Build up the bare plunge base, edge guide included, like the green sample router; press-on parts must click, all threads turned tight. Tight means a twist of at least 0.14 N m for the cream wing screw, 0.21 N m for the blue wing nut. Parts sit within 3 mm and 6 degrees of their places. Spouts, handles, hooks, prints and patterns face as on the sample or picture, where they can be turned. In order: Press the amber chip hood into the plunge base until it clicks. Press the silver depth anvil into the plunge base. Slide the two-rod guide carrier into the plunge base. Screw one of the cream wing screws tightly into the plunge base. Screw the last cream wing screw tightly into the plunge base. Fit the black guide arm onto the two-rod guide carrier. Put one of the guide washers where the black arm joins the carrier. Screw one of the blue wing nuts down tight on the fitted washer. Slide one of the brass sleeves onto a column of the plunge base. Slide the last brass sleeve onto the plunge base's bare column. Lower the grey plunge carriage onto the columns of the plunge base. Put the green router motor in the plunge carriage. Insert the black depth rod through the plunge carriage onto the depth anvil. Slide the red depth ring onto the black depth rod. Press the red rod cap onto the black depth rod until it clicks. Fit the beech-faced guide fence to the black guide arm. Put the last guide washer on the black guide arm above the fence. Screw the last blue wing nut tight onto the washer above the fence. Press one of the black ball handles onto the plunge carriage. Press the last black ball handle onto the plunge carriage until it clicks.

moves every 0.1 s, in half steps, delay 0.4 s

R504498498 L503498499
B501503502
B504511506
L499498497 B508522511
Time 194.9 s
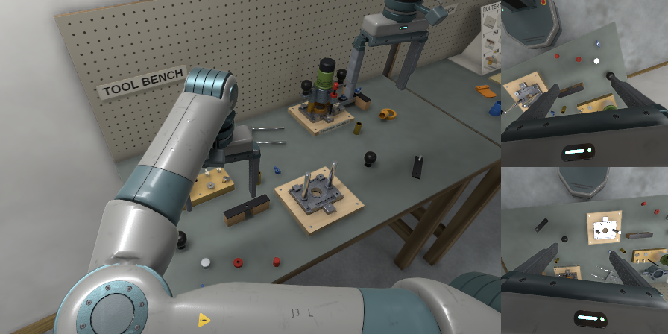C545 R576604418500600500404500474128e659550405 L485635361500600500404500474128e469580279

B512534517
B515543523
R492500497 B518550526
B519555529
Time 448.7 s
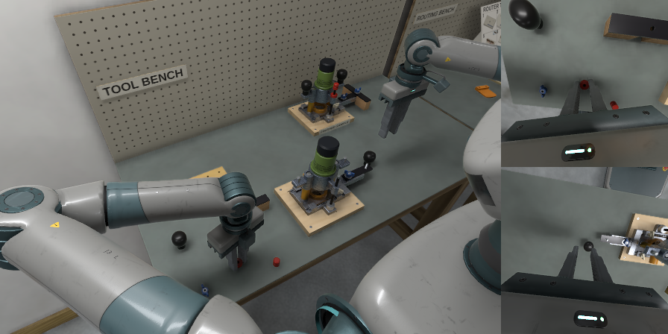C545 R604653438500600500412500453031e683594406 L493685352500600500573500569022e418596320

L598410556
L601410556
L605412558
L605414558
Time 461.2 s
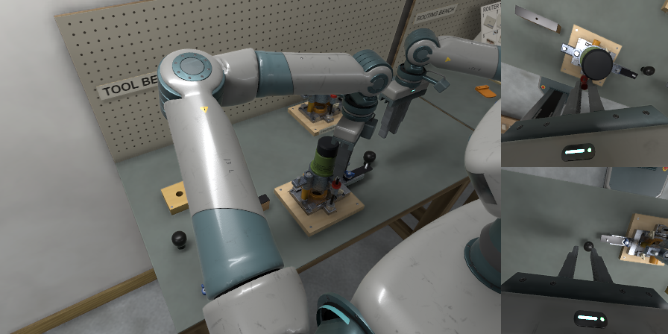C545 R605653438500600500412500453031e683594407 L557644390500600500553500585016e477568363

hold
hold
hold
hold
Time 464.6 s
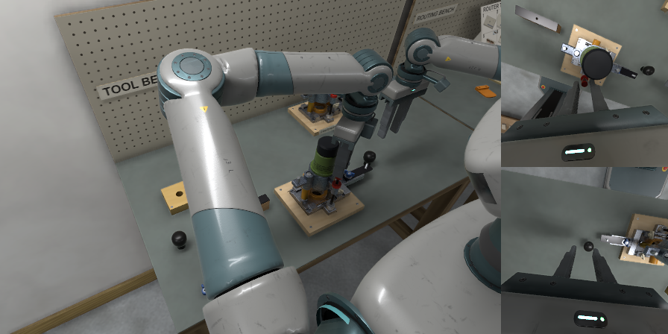C545 R604651438500600499412499453041e683593407 L557639390500600500553500585026e477565362

R400412451501540499500e419446545 L379486449
R387426446500546500500e406444546 L368504445
R381440442500550500500e399444544 L365512445
R378454439500554500500e389448542 L366516444
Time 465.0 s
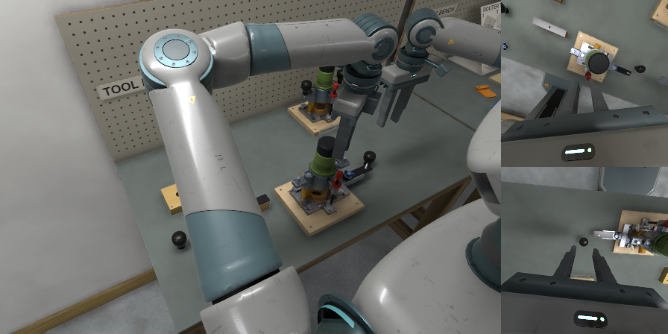C545 R597637434499600500407499463041e676587411 L549624387500600500553500585026e470557356

R376466437500554500500e382450538 L366516444
R372476436499556501500e378452534 L366518444
R369484436499556501500e373454528 L366518444
R369490436499556501500 L366520444
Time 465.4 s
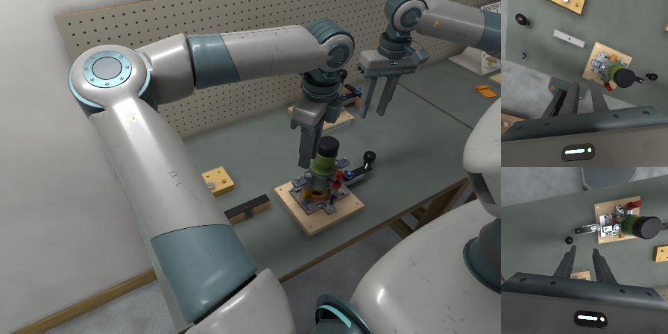C545 R580627427500600500401500486041e665580417 L530625379501600500553499585026e454559348

R369500436499556501500 L368522443e405536392
R369506436500554500500 L368522443
R372516436500554500500 L366522444
R372522436500554500500e363478499 L368522445
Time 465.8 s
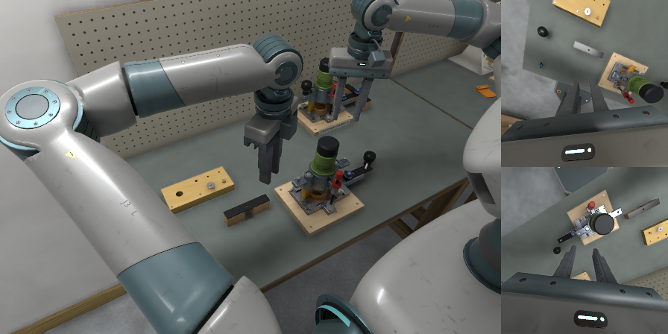C545 R557623416500600500402500521041e640570423 L506629370501600500553500585026e431565329

R375532439500554503500e366486493 L368524445
R376542440500554503500e370494489 L368524445
R382554440500552503500e370506487 L369524444
R388566443501550501500 L370524446
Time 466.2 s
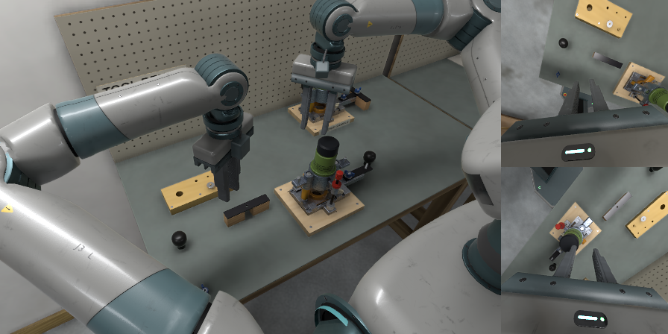C545 R536625406501600500413501550041e618565425 L484632361501600500553500585026e417572310

R397578448501546501500 L370526446
R406592454501540501500 L372528447e476540380
R424606462500534503500 L372528447e485536386
R440616468500526503500 L376528449e491532396
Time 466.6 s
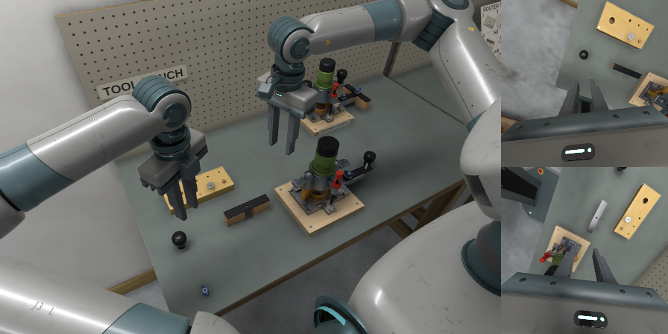C545 R516633396501600500432501573041e596564422 L462637352501600500553500585026e407579288

R464614479500518503500 L387528452
R481606488 L402526459
R493586495 L425524469
R499566496 L446520477
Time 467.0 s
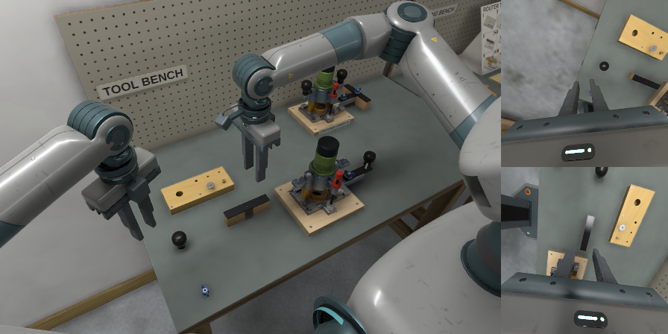C545 R502647390501600500447501585041e583569420 L443641345501600500553500585026e405584273

R501540499 L468514486
hold
hold
L501498499
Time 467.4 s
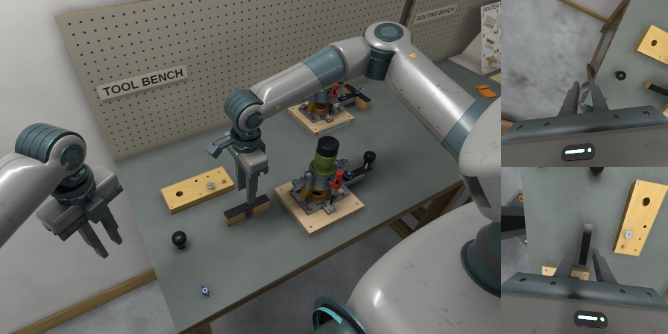C545 R498664388500600500452500588041e576579420 L427646339501600500553500585026e404589259

hold
hold
hold
hold
R506498500 L506496500
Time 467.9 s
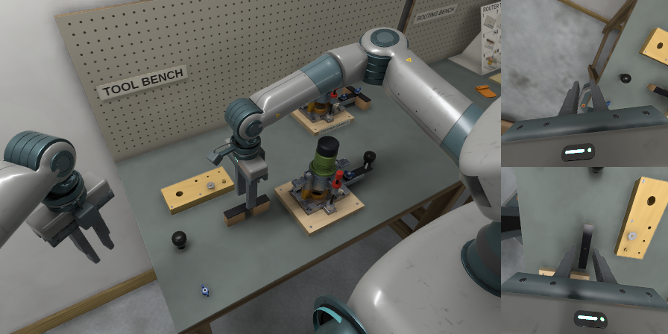C545 R498668388500600500452500588041e575583421 L424647337500600500553500585026e404591256

R507498502 L507496502
hold
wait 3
R503510500500502500500
R504524502
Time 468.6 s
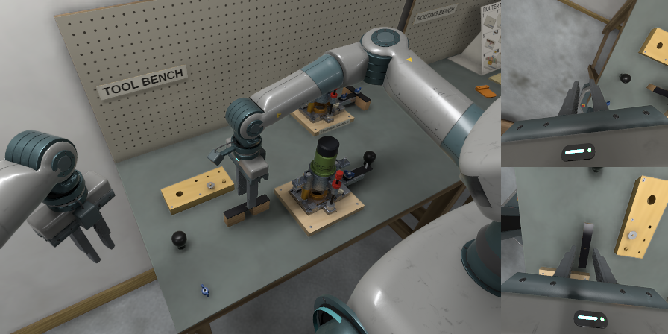C545 R499668389500600500452500588041e576583421 L424647338500600500553500585026e404591256

R503536503
R501540501
R501536501
R501528499e494516500
R503516500e493510498
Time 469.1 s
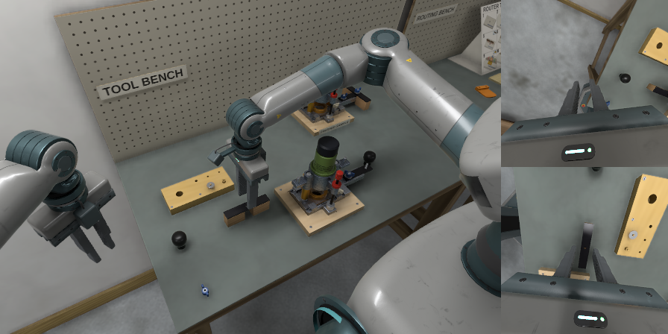C545 R499670389500600500453500588041e576585421 L424647338500600500553500585026e404591256

R504508499e496502498
hold
hold
hold
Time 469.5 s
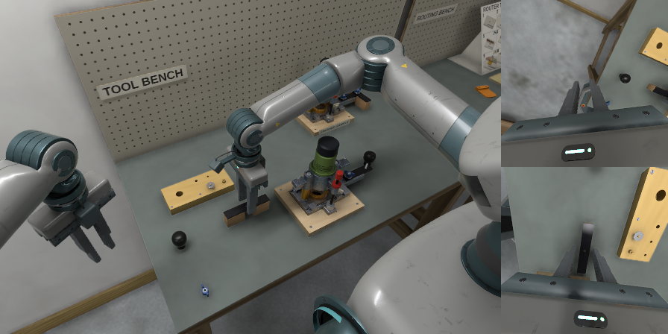C545 R499676389500600500453500588041e575587421 L424647338500600500553500585026e404591256

R501498499500500500460
hold
hold
hold
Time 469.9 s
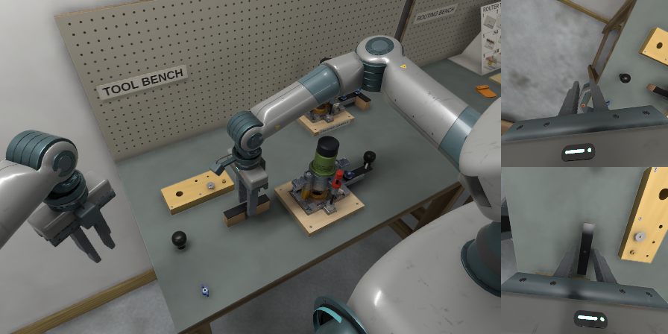C545 R499677389500600500453500588041e575587421 L424647338500600500553500585026e404591256

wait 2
R503478500
R503456500
R507420502500502500500
R511390503500504500500
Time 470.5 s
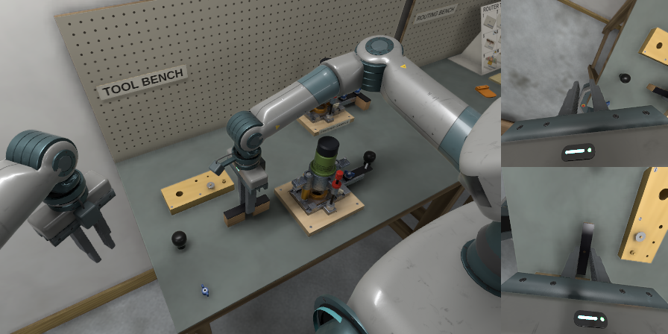C545 R499677389500600500453500588024e575587421 L424647338500600500553500585026e404591256

R518368505500508500500
R522356507500510500500
R531354510500514500500
R539356513500518500500e548416491
